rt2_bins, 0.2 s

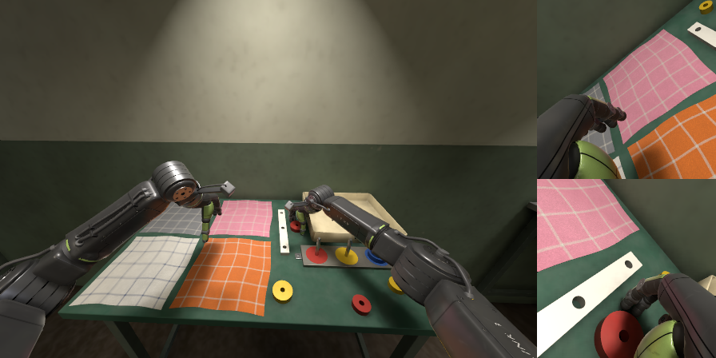R 700 -91 815, 0 1 -100, 94 35 0, 67, tips 15 6 124, 24 88 125, 7 88 125, -10 40 66, -22 39 60. L 534 190 952, 0 0 -100, -100 0 0, 96, tips 15 12 123, 21 -106 124, 4 -106 125, -13 -107 122, -28 -104 102. Base. Camera 115 4 1310, 90 3 -44, 4 -100 0

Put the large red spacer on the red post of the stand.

0 128 128 128 128 128 128 104 128 132 128 128 123 128 128 124 127 128 128 128 128 128 128 128 128 128 128 128 128 0 128 128 128 128 128 128 128 128 128 128 128 128 128 128 128 128 128 128
